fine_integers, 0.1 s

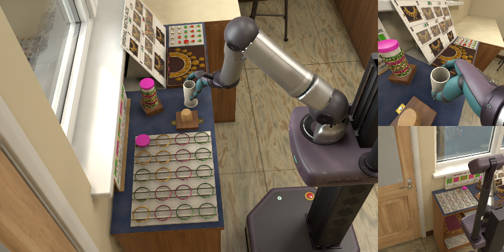R 490 -359 74, 57 7 -82, 21 -97 7, 56, tips 15 11 124, 24 82 125, 6 82 125, -10 41 66, -21 39 59. Base. Camera 451 798 1297, 3 -62 -78, -100 3 -6
48998,-35854,7386,29730,3541,9426,5622,1517,1066,12441,2383,8159,12548,596,8218,12547,-966,4051,6626,-2107,3873,5924,0,0,0

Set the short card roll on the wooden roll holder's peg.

48992,-35878,7121,29717,3526,9427,5001,1520,1616,12393,2384,7836,12498,596,7903,12500,-968,4056,6534,-2097,3922,5815,-2,-2,0
